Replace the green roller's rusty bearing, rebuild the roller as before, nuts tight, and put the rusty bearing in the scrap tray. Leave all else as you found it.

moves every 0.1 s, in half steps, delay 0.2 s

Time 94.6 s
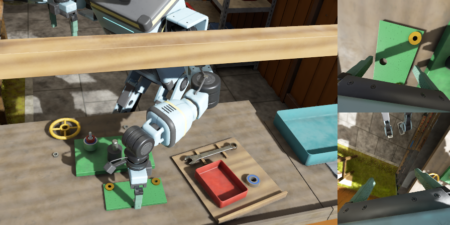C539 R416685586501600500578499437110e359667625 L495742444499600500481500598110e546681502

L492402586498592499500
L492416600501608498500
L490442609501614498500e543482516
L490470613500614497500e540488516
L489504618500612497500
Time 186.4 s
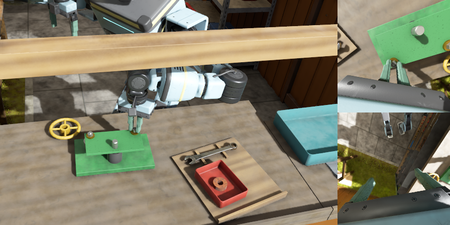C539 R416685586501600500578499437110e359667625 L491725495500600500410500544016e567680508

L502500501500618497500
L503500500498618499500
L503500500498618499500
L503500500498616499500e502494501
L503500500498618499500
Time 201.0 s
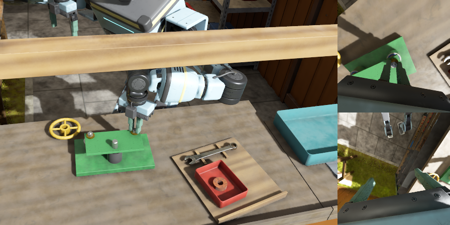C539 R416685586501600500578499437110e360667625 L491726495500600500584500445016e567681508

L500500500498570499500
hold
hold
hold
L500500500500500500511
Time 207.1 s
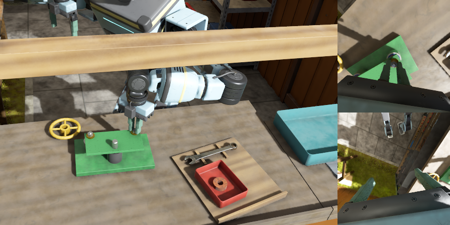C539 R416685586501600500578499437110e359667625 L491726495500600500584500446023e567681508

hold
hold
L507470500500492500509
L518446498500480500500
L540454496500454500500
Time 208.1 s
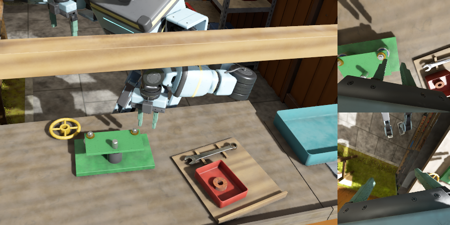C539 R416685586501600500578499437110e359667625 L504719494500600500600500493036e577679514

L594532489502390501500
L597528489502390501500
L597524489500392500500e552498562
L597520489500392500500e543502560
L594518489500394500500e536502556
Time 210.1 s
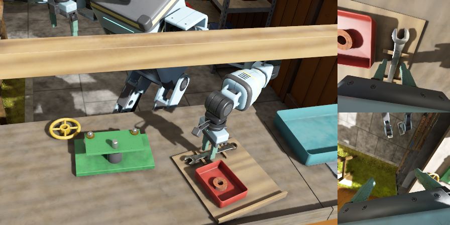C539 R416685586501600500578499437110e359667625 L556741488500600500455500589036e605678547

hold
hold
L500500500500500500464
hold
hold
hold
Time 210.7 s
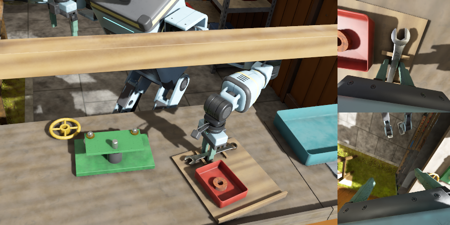C539 R416685586501600500578499437110e359667625 L556743488500600500455500589022e605678546

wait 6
L500468500e502508504
L500434500
L492410501500496500500
L478406504500488500500
L443428503500474500500
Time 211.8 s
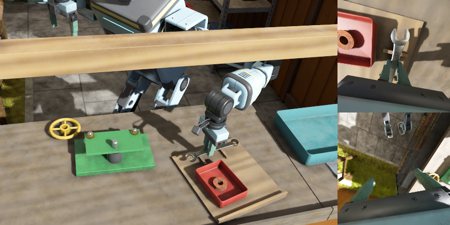C539 R416685586501600500578499437110e359667625 L556736488500600500455500589018e606679547

L412458506500458500500
L387478507500446500500
L375488509502440501500
L373490509502438501500
L373490509502438501500
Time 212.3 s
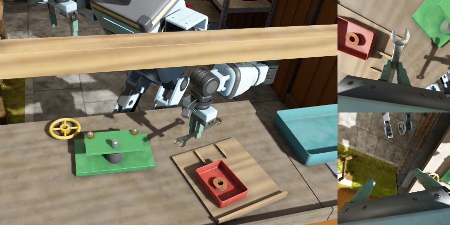C539 R416685586501600500578499437110e360667625 L539720489500600499431501572018e599679535

L373490509500438503500e411502418
L374492508499438502500e405494427
L374492508500438500500e396490432
L373494509502438501500
L373498509500436503500
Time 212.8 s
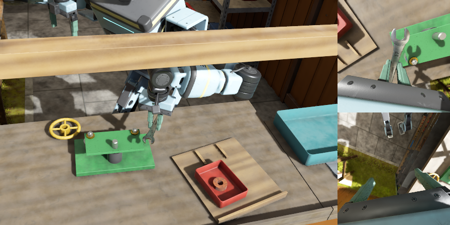C539 R416685586501600500578499437110e360667625 L504718492500600500403500523018e576679514

L374500510499436502500
L374500510500438500500
L373500509502438501500
L373500509500438503500
L375500509499438502500e378486498
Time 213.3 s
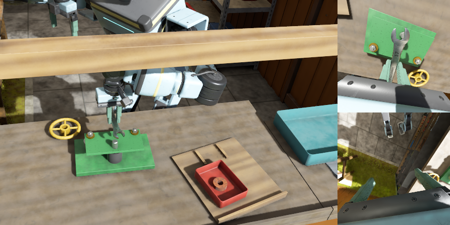C539 R416685586501600500578499437110e360667625 L470717495501600500406501466018e545678501

L384500507500444500500
L394500507500450500500
L425508505499462502500
L454520502499476502500
L481534499500488503500
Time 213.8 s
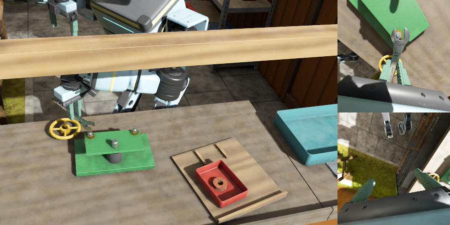C539 R416685586501600500578499437110e360667625 L438718498501600500437501423018e513676502

L493540500
L501528498
L501510498
hold
hold
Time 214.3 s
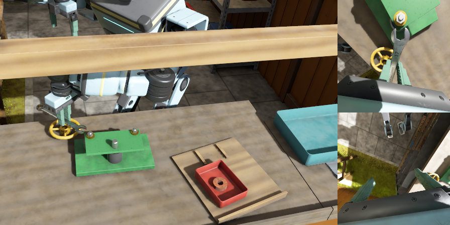C539 R416685586501600500578499437110e360667625 L431725498500600500446500416018e508680503

hold
L504502501
L508504499
L510506497
L510504497
L510502497
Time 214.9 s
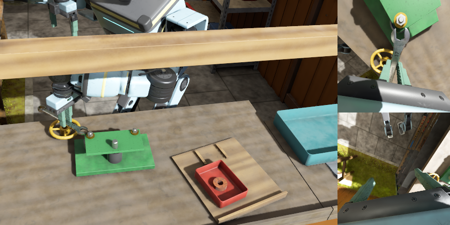C539 R416685586501600500578499437110e359667625 L432726498500600500446500416018e509680503

L510498497
L510498497
L510498497
L512500497
L511500498
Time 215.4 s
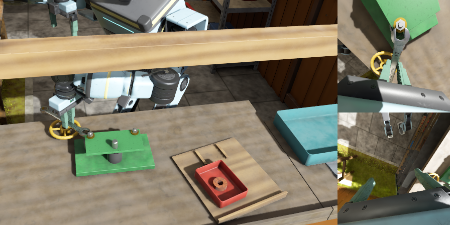C539 R416685586501600500578499437110e359667625 L435727497499600500446500416018e511681502

L511500498
L511498498
L510498500
L510498500
L508500499
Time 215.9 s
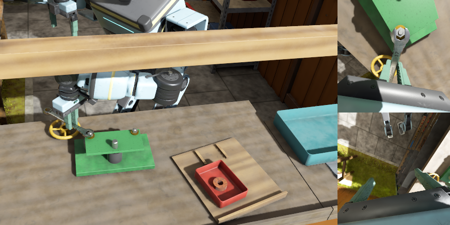C539 R416685586501600500578499437110e359667625 L438727496500600500446500416018e514681502

L506500499
hold
hold
hold
L505500504500504497500
L507500507500514497500
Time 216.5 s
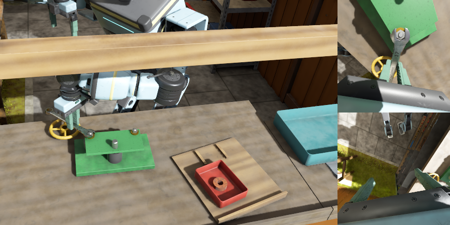C539 R416685586501600500578499437110e359667625 L439727496499600500446500416018e515681501

L507498510500518500500
L509498509500518500500
L509498509500518500500
L510500510500518497500
L510500510500518497500
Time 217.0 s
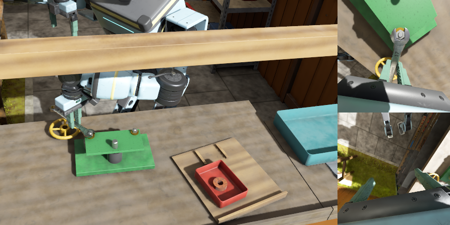C539 R416685586501600500578499437110e359667625 L440727498499600500436500424018e516681501

L510500510500518500500
L511498508500518500500
L511500508498518499500
L511500508500518497500
L511500508501520498500
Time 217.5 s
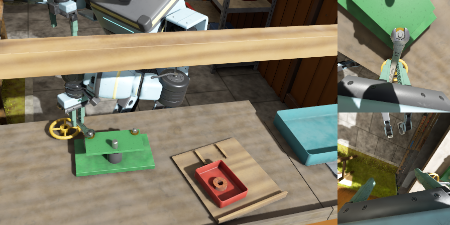C539 R416685586501600500578499437110e359667625 L442727500499600500424500435018e519681501

L513500507501520498500
L513500507498518499500
L513500507498518499500
L513500507498518499500
L514500505501518498500
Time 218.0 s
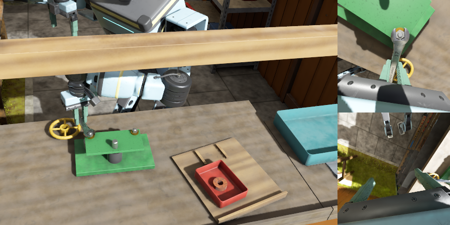C539 R416685586501600500578499437110e359667625 L444727502500600500414500449018e521681501

L514500505501518498500
L514500505498518499500
L512500504498518499500
L515500503498520499500
L515500503498520499500
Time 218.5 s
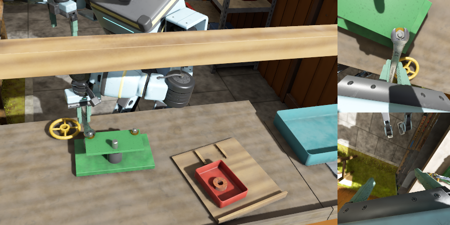C539 R416685586501600500578499437110e359667625 L447727504499600500407499464018e523682500

L513500502500518497500e513494499
L513500502501518498500e513492499
L514502501498520499500
L514502501498520499500
L514500501500518500500
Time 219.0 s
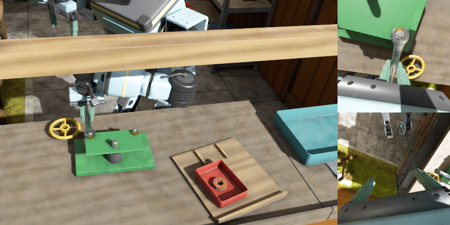C539 R416685586501600500578499437110e359667625 L450727505500600500402500480018e526681500

L514500501501518498500
L516500499498518499500
L516502499498520499500
L514502498498518499500
L514502498500518497500
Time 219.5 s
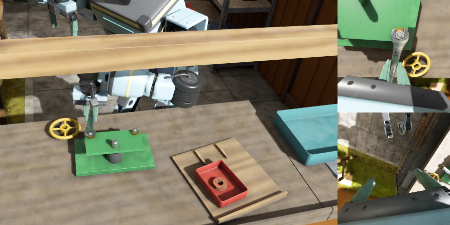C539 R416685586501600500578499437110e359667625 L453727505499600500400499496018e529681500

L515500496500518497500
L515500496498520499500
L515502496498520499500
L514502495498518499500
L514502495498518499500
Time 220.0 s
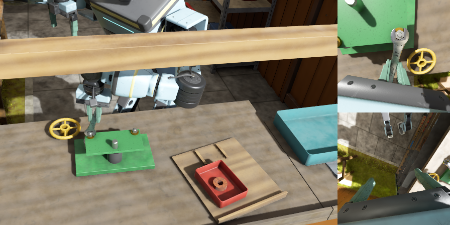C539 R416685586501600500578499437110e359667625 L456727505500600500401500513018e532681500

L515502493498520499500
L515502493498520499500
L515500493498520499500
L515500493498518499500
L513500492498518499500
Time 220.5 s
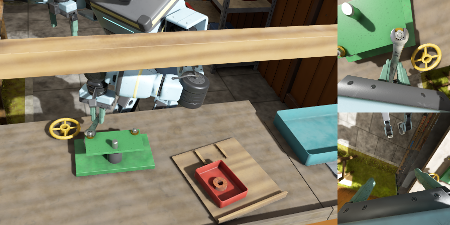C539 R416685586501600500578499437110e359667625 L459727505500600500404500529018e535682500

L514502491498520499500
L514502491498520499500
L515502489498520499500
L501500498500500500500
hold
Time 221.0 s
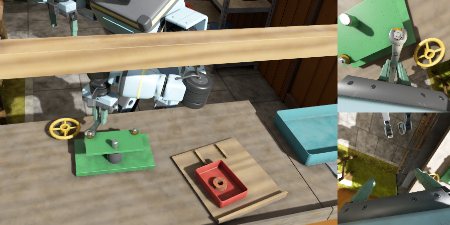C539 R415685587501600500578499437110e359667625 L460726504499600501410499543019e538682500

hold
hold
hold
L499500504500496500500
L495500514500490500500
L496500529500492500500
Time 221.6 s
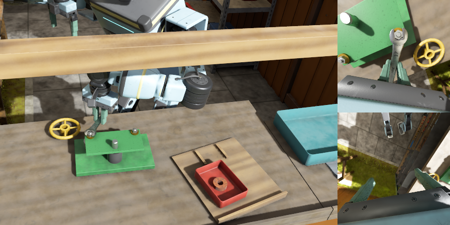C539 R416685586501600500578499437110e360667625 L460726504499600501408498540018e538682500

L499496539
L501484536
L505472528
L516460519501504498500
L535458510501508498500
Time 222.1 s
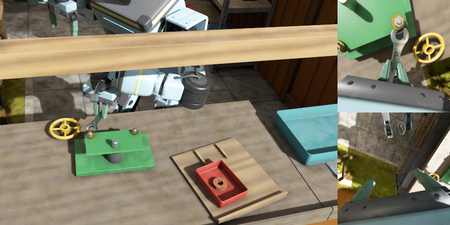C539 R416685586501600500578499437110e360667625 L460725511499600500406499535018e536682500

L568470505500514500500
L599490507498520499500
L617500508498526499500
L623500510501528498500
L622500509501526498500
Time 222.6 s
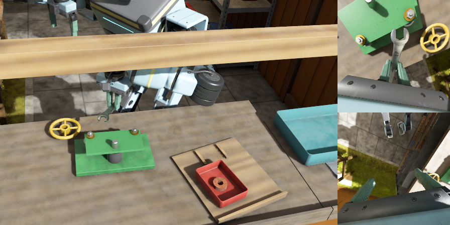C539 R416685586501600500578499437110e359667625 L474717514499600500411499545018e549679502

L607502508500522497500
L580510506500516497500
L549518503501512498500
L524532500500506500500
L510540500
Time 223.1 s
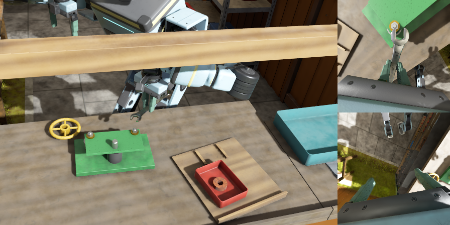C539 R416685586501600500578499437110e359667625 L503718516500600500422500563018e578679515

L503528500
hold
hold
hold
hold
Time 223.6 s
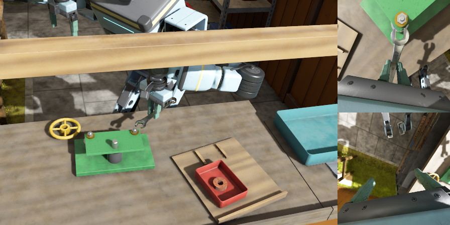C539 R416685586501600500578499437110e359667625 L507725516500600500424500565018e583681519

hold
L498498499
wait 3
L498502499500502500500
L496504495500504500500
L496504492501504498500
L497504490
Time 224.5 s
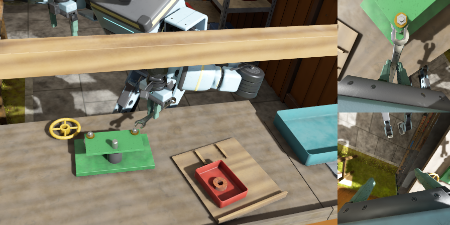C539 R416685586501600500578499437110e360667625 L506725516500600500424500565018e583681518

L497502490
L496500492
L496500492
L495500489
L495498486
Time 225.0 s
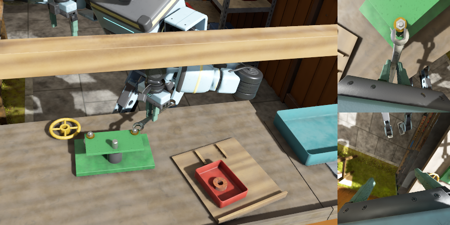C539 R416685586501600500578499437110e360667625 L505726514500600501425500567018e581681517

L493498485
L494500488
L497500490
L497498490
L495498489
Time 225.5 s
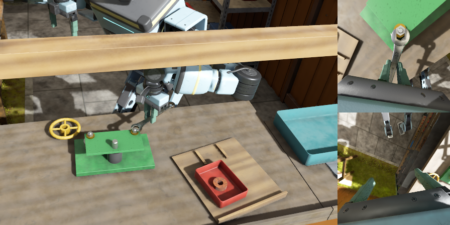C539 R416685586501600500578499437110e359667625 L504726511500600501425500567018e580681516

L497498490
hold
L500500497
hold
hold
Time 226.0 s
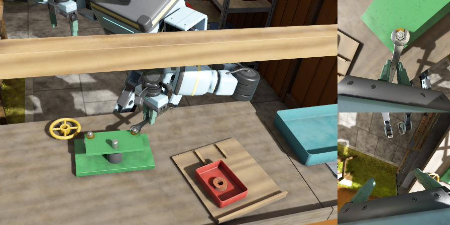C539 R416685586501600500578499437110e359667625 L503726509500600501426500567018e579682515

L500500497499502502500
L504500495499508502500
L505498494498514499500
L506498492498516499500
L507498490498518499500
L508498489500520500500
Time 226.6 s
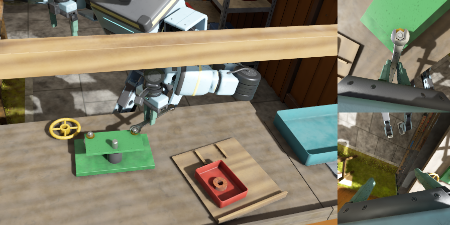C539 R416685586501600500578499437110e359667625 L504726509500600500429500571018e579682516

L508500489499518502500
L508500489497518500500
L507498487498518499500
L507498487498518499500
L507500487499518502500
